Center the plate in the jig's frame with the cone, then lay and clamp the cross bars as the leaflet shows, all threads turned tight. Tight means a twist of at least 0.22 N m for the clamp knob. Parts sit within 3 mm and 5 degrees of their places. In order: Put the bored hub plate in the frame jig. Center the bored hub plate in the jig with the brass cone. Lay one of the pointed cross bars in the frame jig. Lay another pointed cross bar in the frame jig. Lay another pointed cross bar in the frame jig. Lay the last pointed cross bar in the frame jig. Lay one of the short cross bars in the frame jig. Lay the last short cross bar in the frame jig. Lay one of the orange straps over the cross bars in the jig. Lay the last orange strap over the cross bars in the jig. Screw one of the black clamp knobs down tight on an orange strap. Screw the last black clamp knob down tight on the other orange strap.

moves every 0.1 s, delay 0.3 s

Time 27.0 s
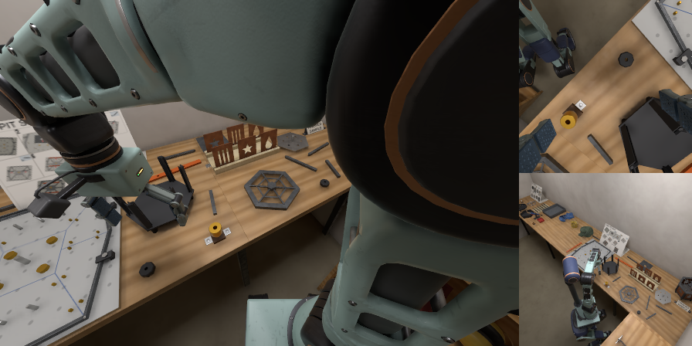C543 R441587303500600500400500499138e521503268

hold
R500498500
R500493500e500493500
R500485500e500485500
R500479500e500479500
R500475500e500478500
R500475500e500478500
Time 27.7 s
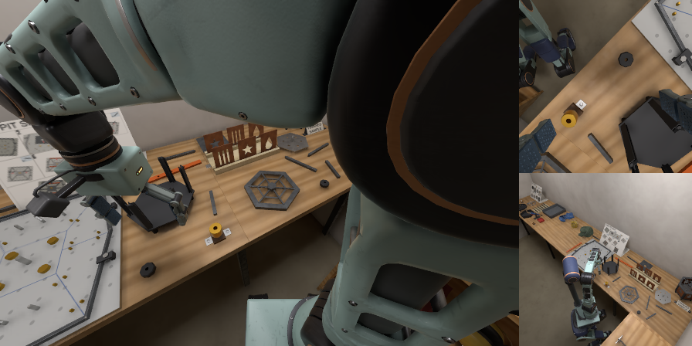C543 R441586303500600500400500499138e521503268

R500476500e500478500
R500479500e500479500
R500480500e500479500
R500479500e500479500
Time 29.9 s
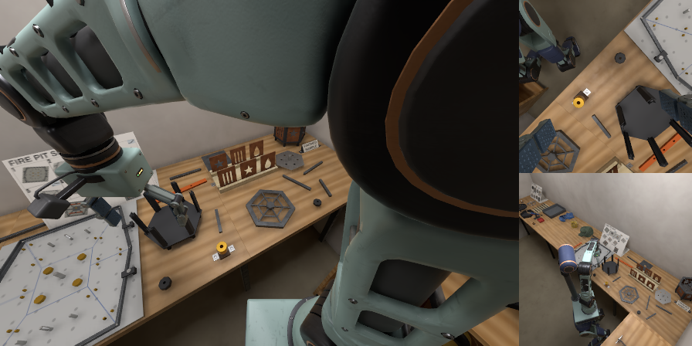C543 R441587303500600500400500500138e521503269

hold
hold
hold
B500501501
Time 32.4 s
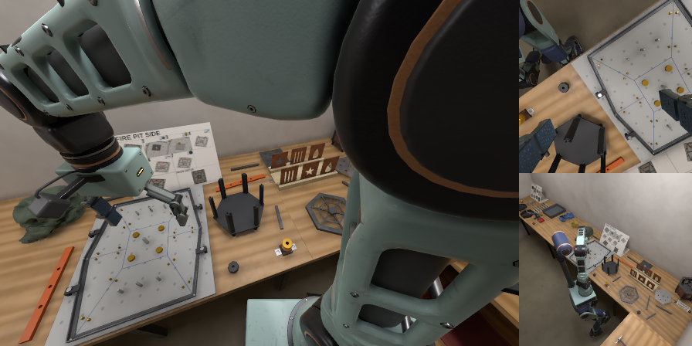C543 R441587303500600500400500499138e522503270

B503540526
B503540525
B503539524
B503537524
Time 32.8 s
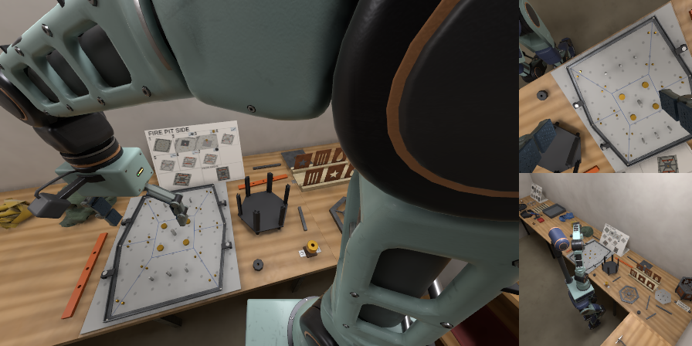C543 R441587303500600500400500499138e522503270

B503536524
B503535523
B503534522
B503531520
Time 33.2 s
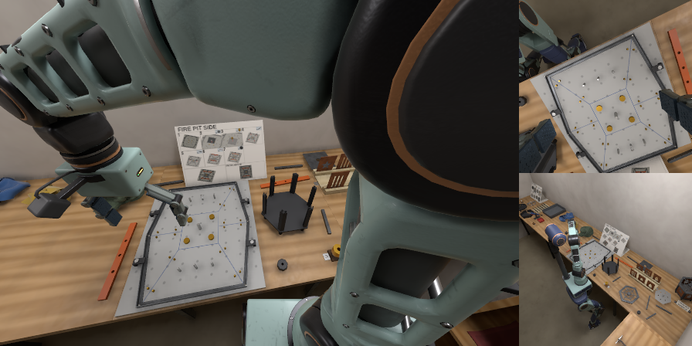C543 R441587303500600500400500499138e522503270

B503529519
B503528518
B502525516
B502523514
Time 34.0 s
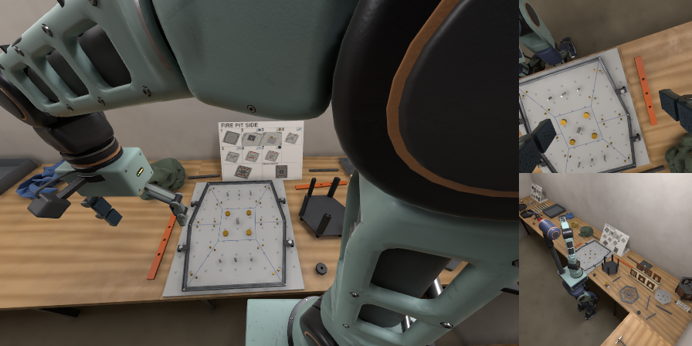C543 R441587303500600500400500500138e522503270

B501508505
B501505504
hold
hold
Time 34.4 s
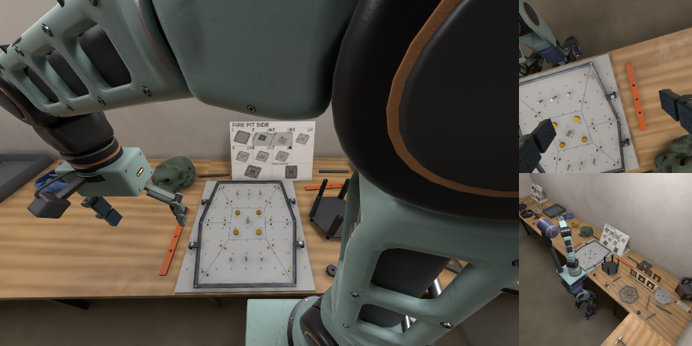C543 R441587303500600500400500499138e522503270

hold
hold
hold
Re502501507
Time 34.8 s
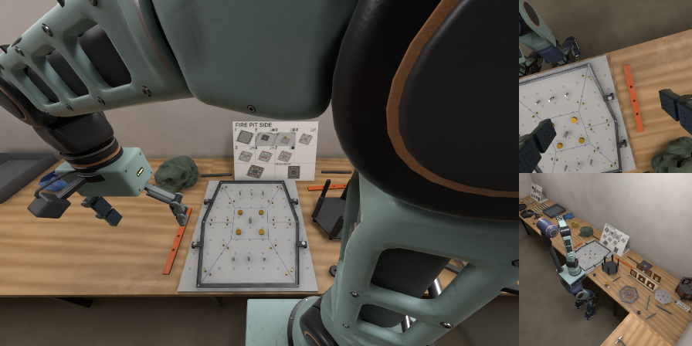C543 R441587303500600500400500499138e522503270

hold
Re504501510
hold
Re504502512
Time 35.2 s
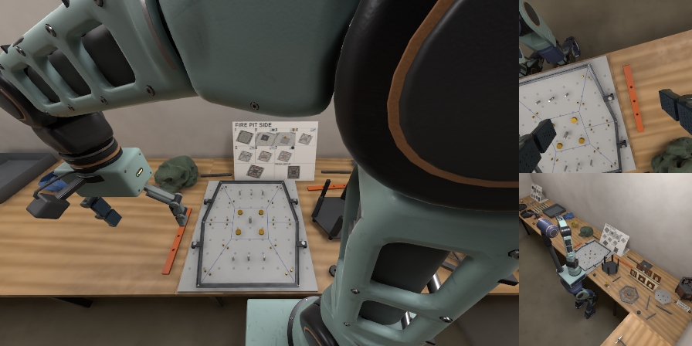C543 R441586303500600500400500499138e522503271

Re504502515
R500501501e505503516
R500501500e504503517
Re505505520
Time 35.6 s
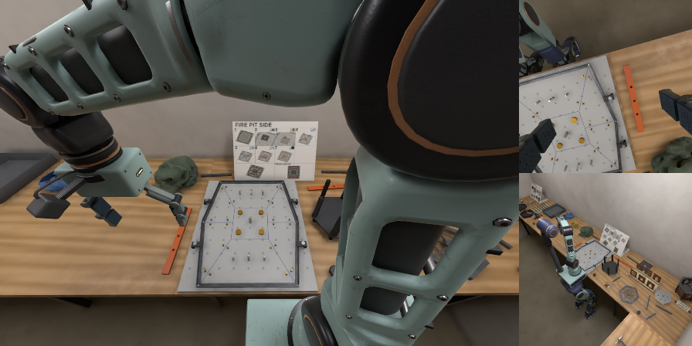C543 R441586303500600500400500499138e524504275

Re505506522
R505501503500500499460e507505518
R513502509500500498460e509501506
R526504517501500497460e513497494
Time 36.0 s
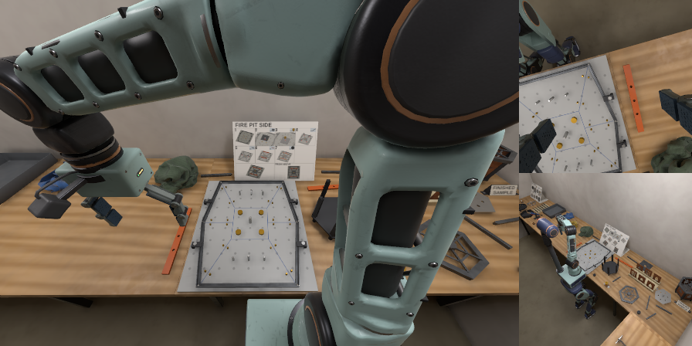C543 R441587303500600500400500499138e526505283

R540506526501499496460
R548508531501499495460
R552508533501499494460e516495483
R554508534501499494460e516497488
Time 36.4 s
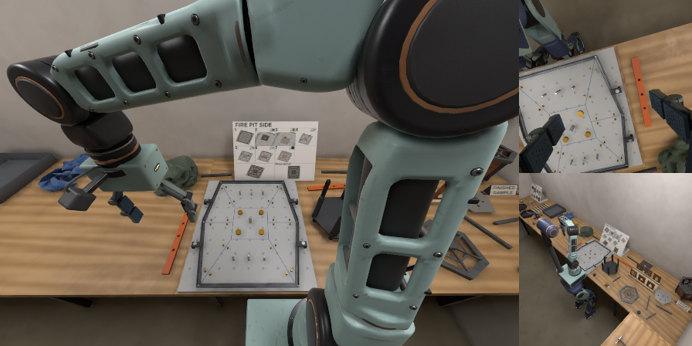C543 R447588307502600500400502499119e530506286

R554508535501499494460e516499493
R555509536502499493463e516500498
R554508535502499493500
R553508534502500494500
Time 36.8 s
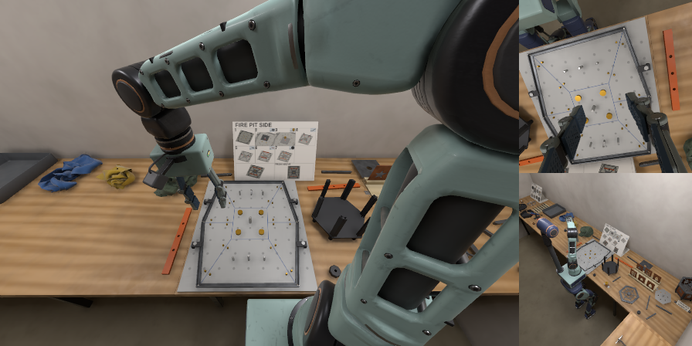C543 R471591323510599502401510497054e538503278

R553508534501500494500
R554508535502499494500e516504508
R554508535502499494500e517505509
R554508535502499494500e516506510
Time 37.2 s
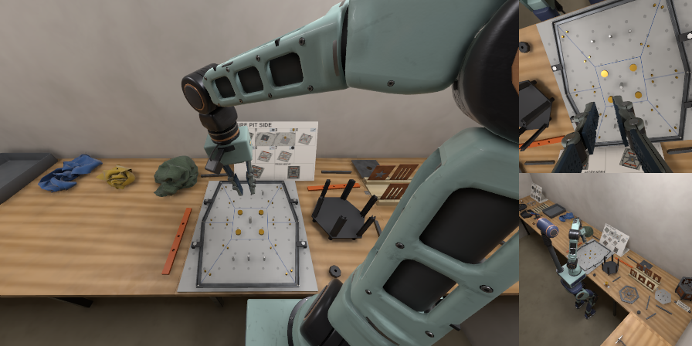C543 R494595338518598505402518497025e545504279

R553508535502499494500e515507512
R552509535503500494500e516508513
R552511535503500494500e516509515
R551514534502499494500e516511517
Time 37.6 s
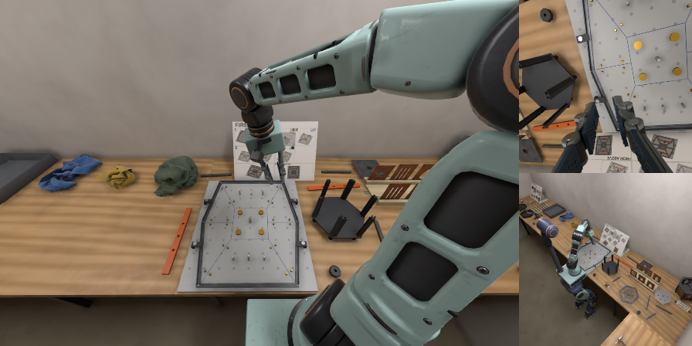C543 R515598351525597506403525496025e552506283

R552517535502499494500e517513520
R551520535503500494500e518514521
R550522534503500494500e518516521
R550523534503499494500e517518522
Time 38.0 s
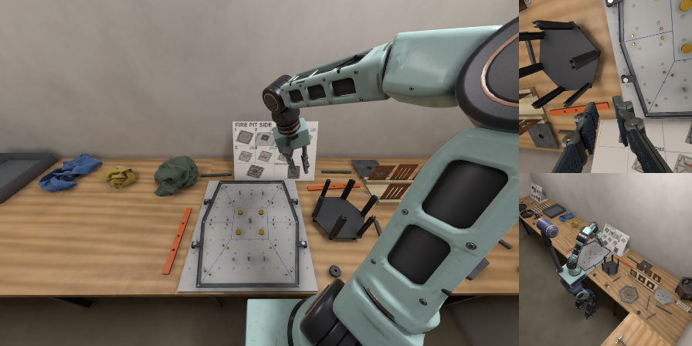C543 R540604368533594509406534495025e560510289

R549523533503499494500e516519521
R550524533503499494500e516521521
R550524535503499494500e516523522
R549523534503499494500e514524522
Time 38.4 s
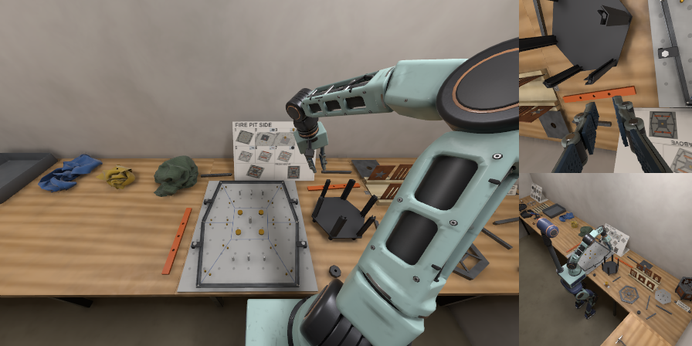C543 R559613380540591511409541496025e568518299

R550523534503500494500e513525522
R549524534503499494500e512527521
R549523534503499494500e512529521
R548523534503499494500e511531521
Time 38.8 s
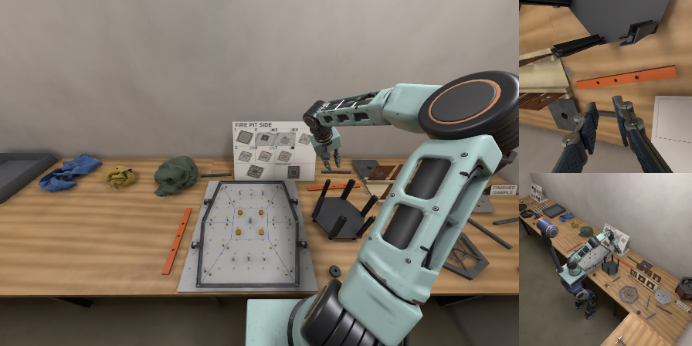C543 R581623394547587514412548496025e575528308

R550524534503500494500e509533521
R550524534504500494500e507535521
R549523534504499494500e505537521
R544524531503499494500e503538520
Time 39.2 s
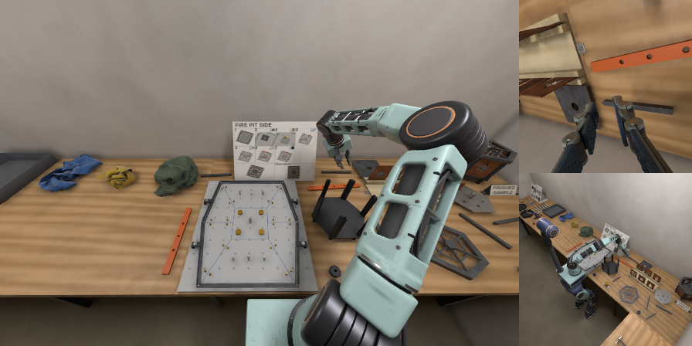C543 R605634410555582517417556497025e581540318

R535525526503499495500e501536518
R522520518503499496500
R510510509
hold
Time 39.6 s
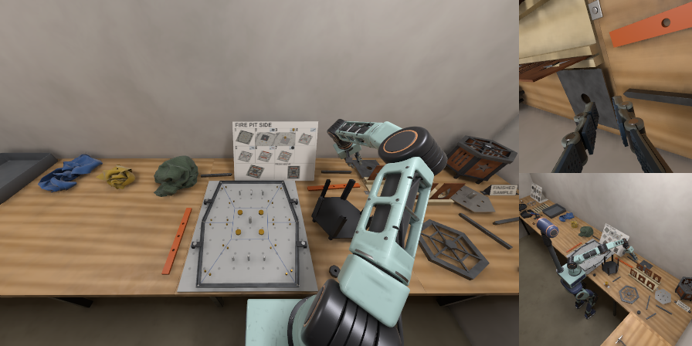C543 R625645423561577519421562499025e583557327

R499499501
hold
R503504501
R509515502500499500500
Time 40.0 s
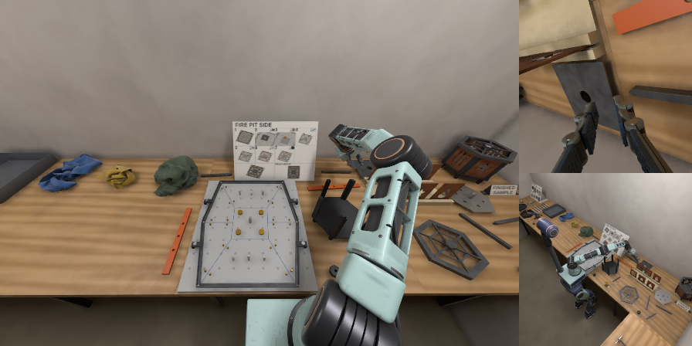C543 R629649426563575521423564500025e583564330

R513521503
R513519503500499499500
R511514503
R509511502
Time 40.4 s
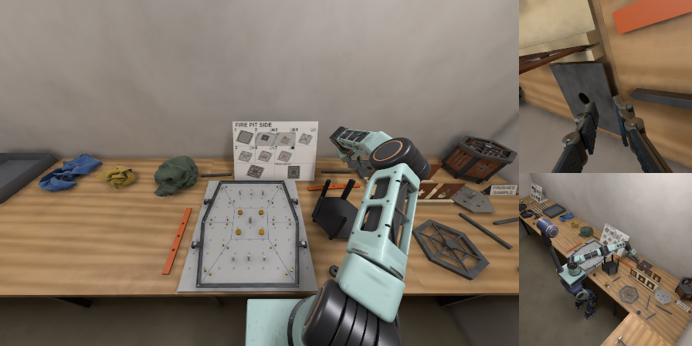C543 R631652427563575522423564499025e584566330

R507507502
hold
R501502500
R501502500
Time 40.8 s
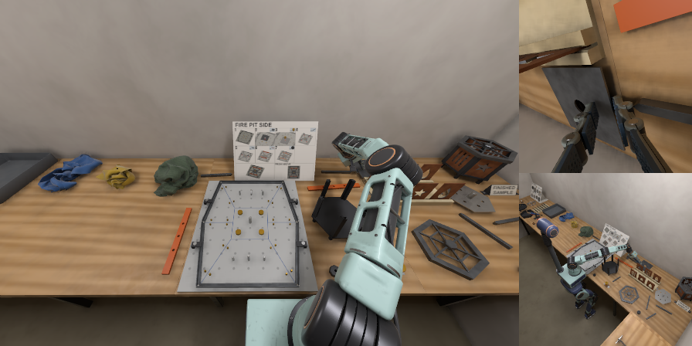C543 R637659428563575522424565499025e584572332

hold
R501502500500500500476
hold
hold
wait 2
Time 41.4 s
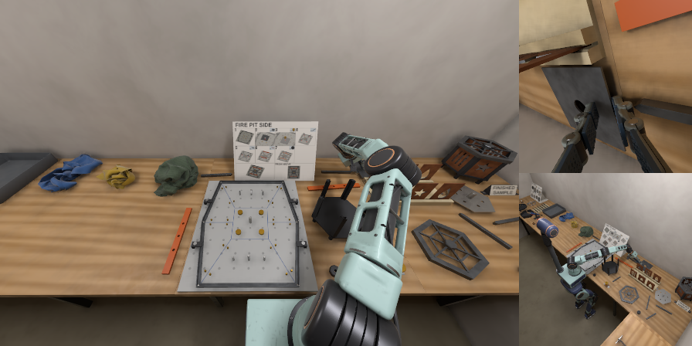C543 R637659428563575522424565499024e584573332

hold
hold
hold
R499495500501500496500
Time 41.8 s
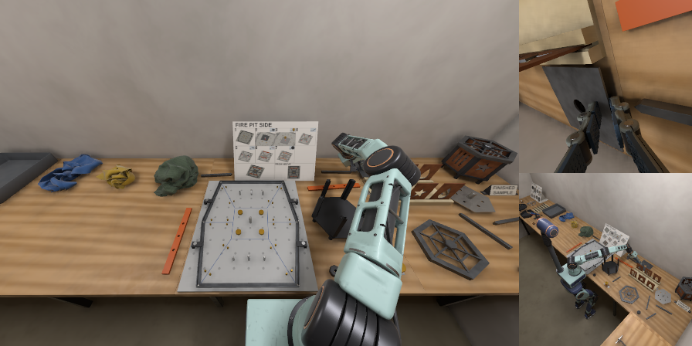C543 R637659428564574522425566498016e584573332

R498488501501500490500
R497486501501500485500e487496508
R499489500501501484500
R500491500501501483500
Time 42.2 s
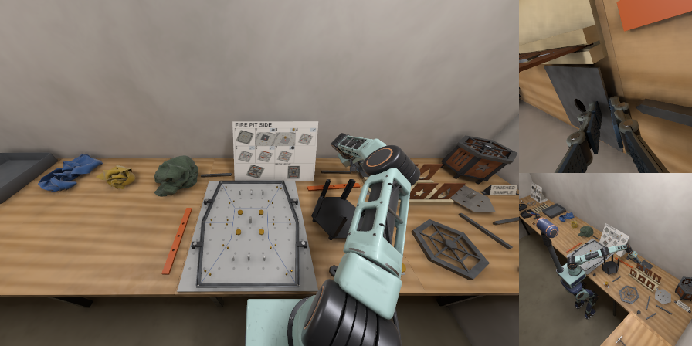C543 R637658428567571522427569498014e583572333

R500490500501500483500
R500490500501500484500
R500489501501500487500
R500483501
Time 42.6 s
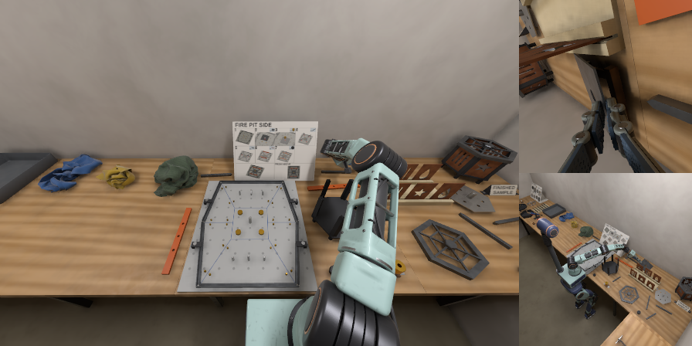C543 R637653428582552522447585499006e576572337

R501475500500501502500
R502471499500501508500
R501472499500500511500e514475486
R500474499500500513500
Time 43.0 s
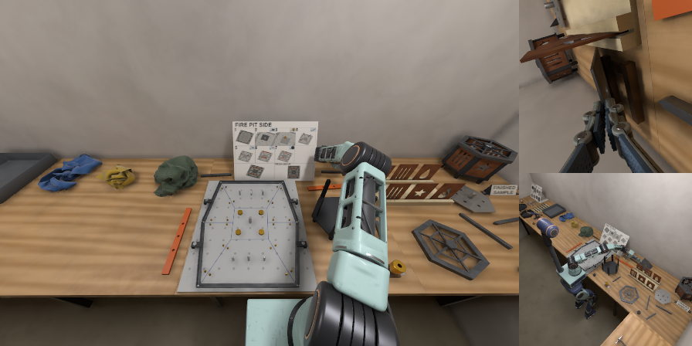C543 R637649428590537523462593499003e571573339

R501474499500500513500
R500475500501500513500
R500473500501500512500
R500464500501499509500
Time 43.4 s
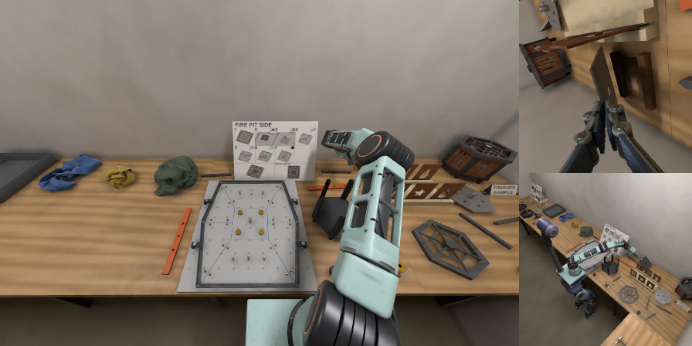C543 R637637428582552522447585499003e576563333

R499455500500499505500
R494448499500500502500
R487448497e494479492
R473457494501500499500
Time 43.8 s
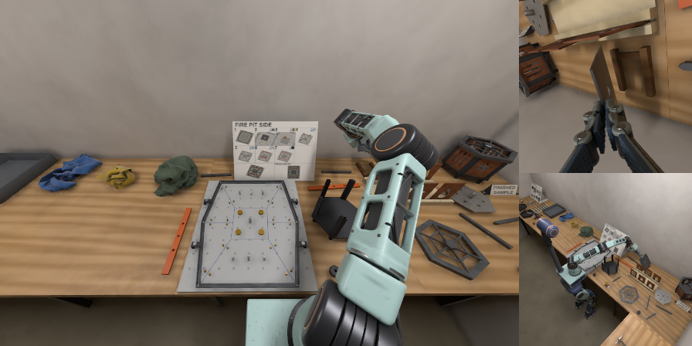C543 R638625428571567522432573498003e580555328

R461469491
R452482489
R448490488
R446494488500500500500e484482493
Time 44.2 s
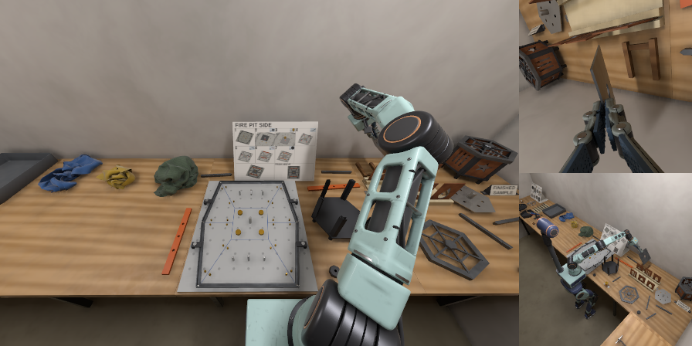C543 R632605427569569522429571498003e577546324

R447494488e485485494
R446495488e483486496
R446494488
R445494488500500500500
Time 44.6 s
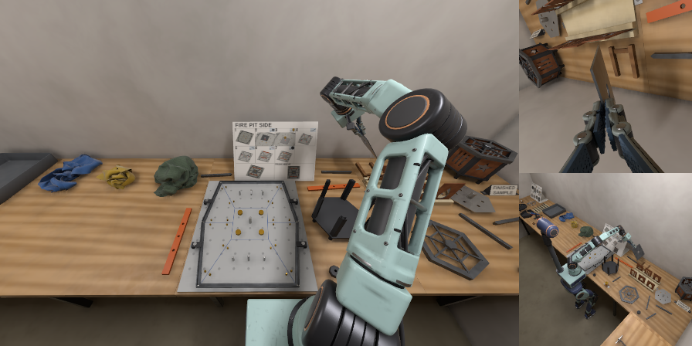C543 R610599422569569522429571498003e571536320

R447494488501501500500
R445495487e481492500
R446494487500500500500e482495501
R447494487e480495501
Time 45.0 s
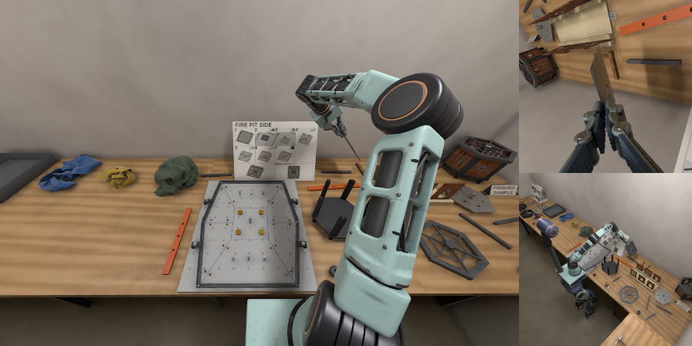C543 R587597417568569522429570498003e563530318

R448496486e479495501
R449500482501500500500e481495500
R450505476
R455509471
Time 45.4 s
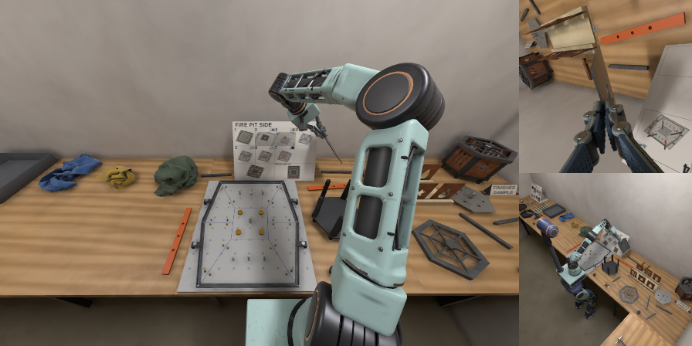C543 R567595412568570522428570499003e554527318

R459512467500500500500
R462516465
R463517464e489497498
R462517463500500500500e489499500
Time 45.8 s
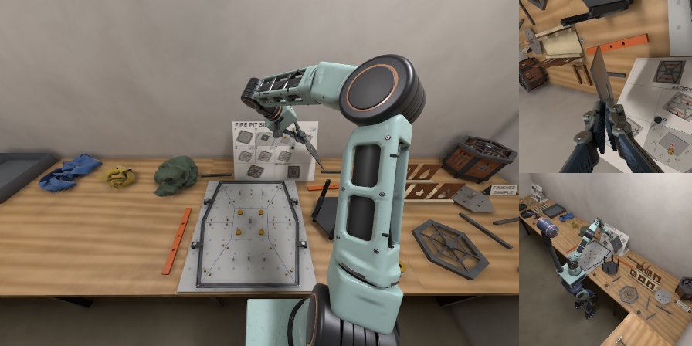C543 R545596403567570523428569499003e546524317

R464517464
R463517463
R463517464500501500500
R462517463500500501500
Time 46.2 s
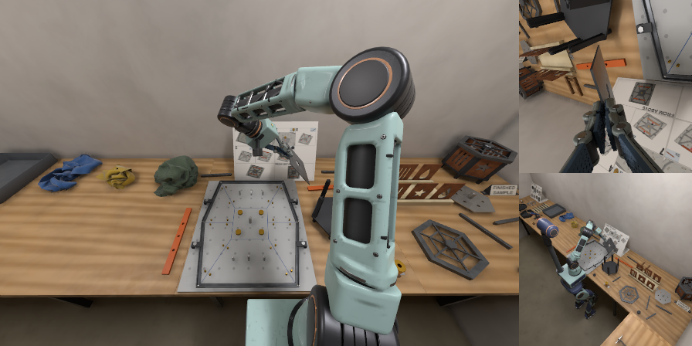C543 R528603388567571523427569499003e541522316

R464517464e481506506
R464517464
R463517465
R462518463500501500500
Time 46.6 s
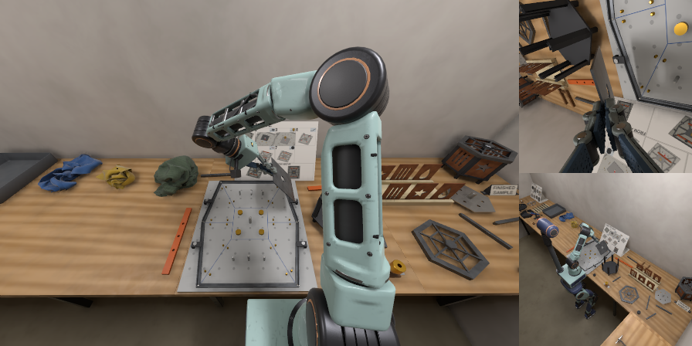C543 R510612370566572523427568499003e533522316

R463519464e472513508
R469520469500500501500e474515509
R477520477
R488512487
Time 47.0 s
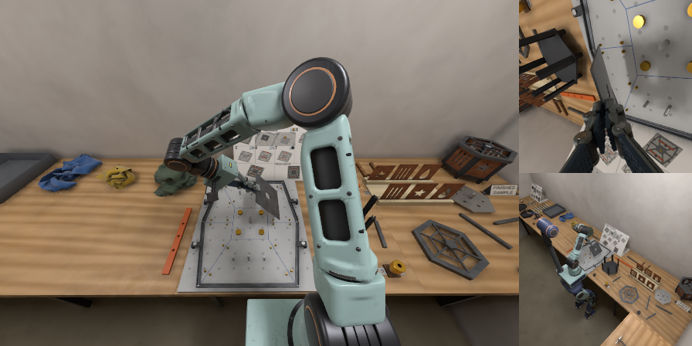C543 R495620354566572522426568500003e523526319

R495504495
hold
R501498501500500499500
R500500501
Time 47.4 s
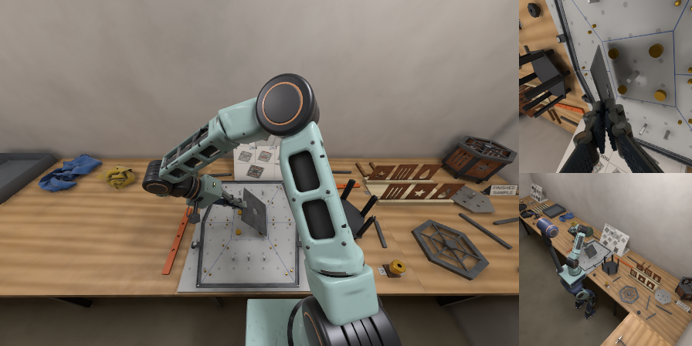C543 R485628344565573522426567499003e514531322

R498511501
R495522501500499499500
R489525501
R482523500500500501500e485521511
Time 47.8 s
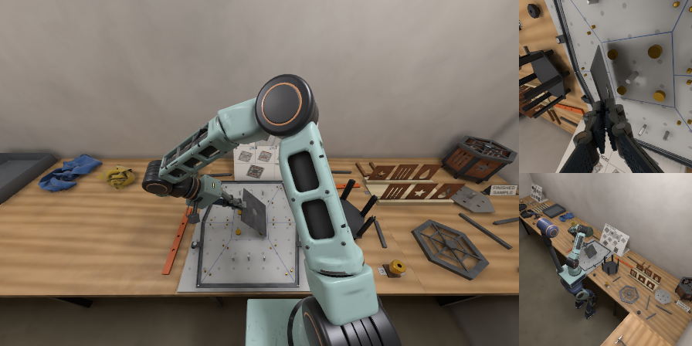C543 R484628344565573522425567499003e514532322

R483524500
R485525500500500503500
R487522500
R489521499
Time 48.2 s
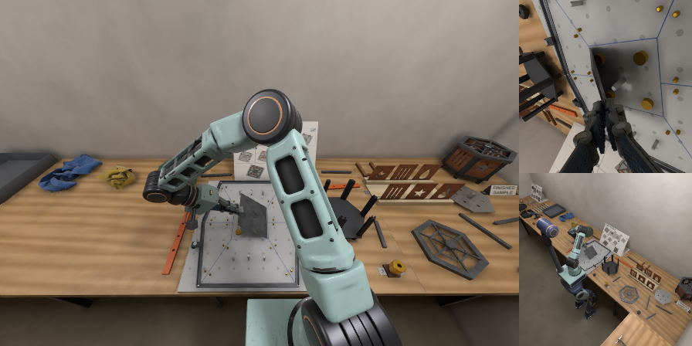C543 R481637344566572522427568499003e508539326

R492520500500500503500
R495518500
R497517500
R497517500501500502500e499510505
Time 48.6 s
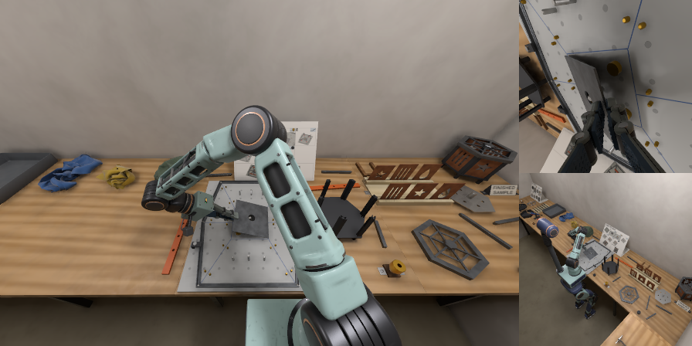C543 R475648344565572522426567498008e501547329

R498511500
R499503500500500502500
hold
hold
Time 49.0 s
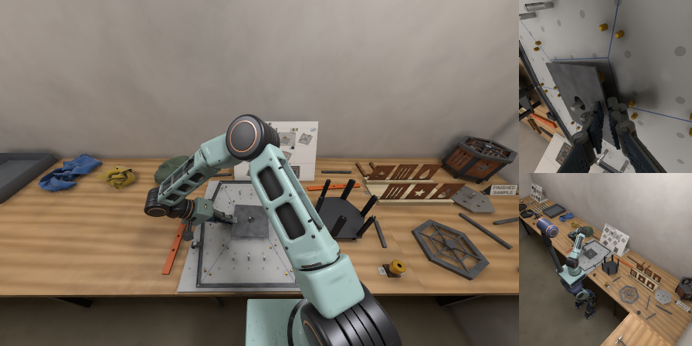C543 R473655344564573522425566498010e499552330

R500501500501500502510
hold
hold
hold
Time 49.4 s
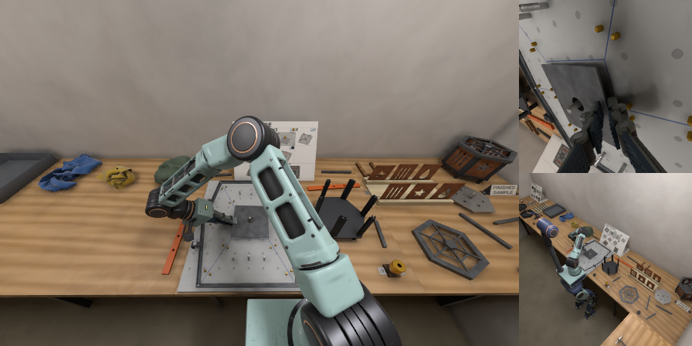C543 R473656344564574522425566498010e499552331

hold
hold
R492494498500500500534
R485487496
R483477496
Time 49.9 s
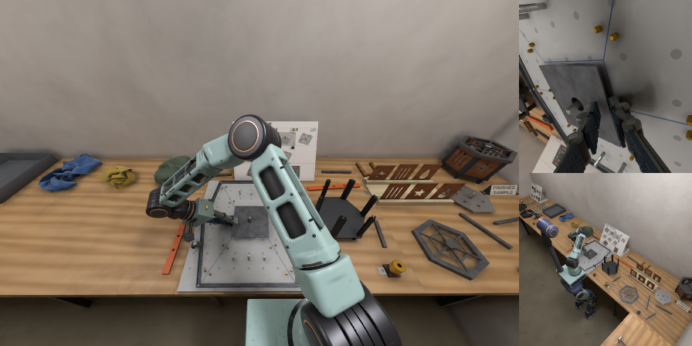C543 R473656344563575522424564498019e500551331

R488469497
R495458499e508479491
R503450499499501500500e517473490
R516452501499501502500e528467489
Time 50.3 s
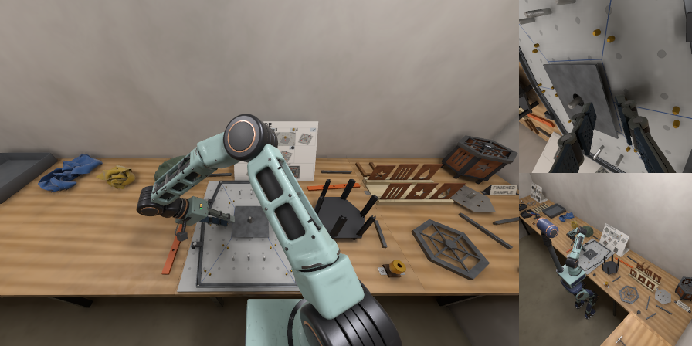C543 R468651343563575522424565498038e498550328

R529458501499500503500e538464488
R541468502498500504500e547464486
R548478503497501505500e551466482
R551483503497501505500e552468477
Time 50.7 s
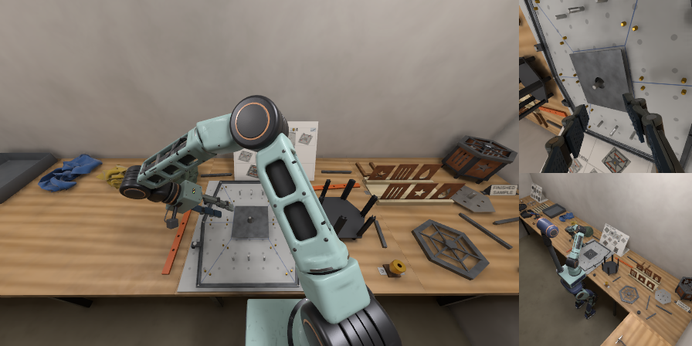C543 R468634342562576521423564498054e505538324

R552485502498501505500e550471472
R553486502498501505500e548472465
R552487502497501505500e543474459
R550487502497501505500e534477454
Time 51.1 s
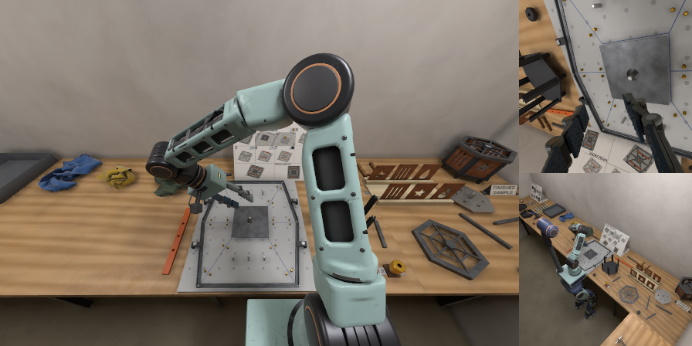C543 R488620344555581519418556496054e526523316

R549487502498501505500e524477447
R544488502498501504500e513482450
R538490502498501504500e508488459
R536491502498501504500e508492466
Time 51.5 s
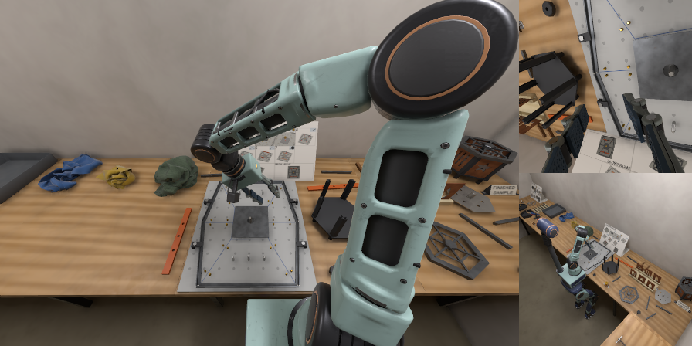C543 R511614345548587516413549495054e545511298

R536492501498501503500e505493469
R534493499498501503500
R532493499499501503500
R538495496499502504500
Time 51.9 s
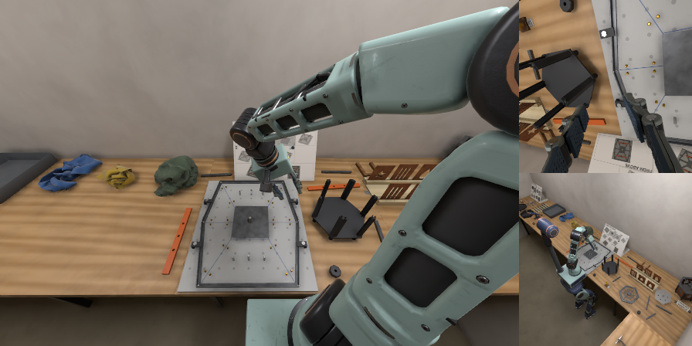C543 R526610346542590514410543495054e550505278

R546497491498502505500
R551501484498501506500
R550506478498501506500
R547510473498501506500
